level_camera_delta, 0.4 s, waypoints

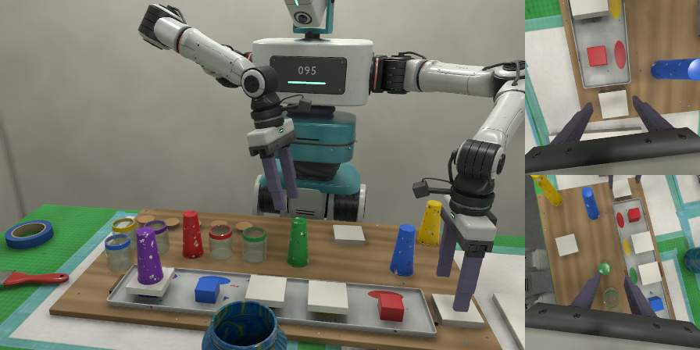R 53 376 803, 22 97 -12, -48 0 -88, 55. L 364 483 634, 0 100 0, 11 0 99, 93. Base. Camera 562, 0 37 93, 100 0 0

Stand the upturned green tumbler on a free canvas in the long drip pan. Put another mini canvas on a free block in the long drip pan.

R532535512500500499499 L518519499500500499500 B500500500
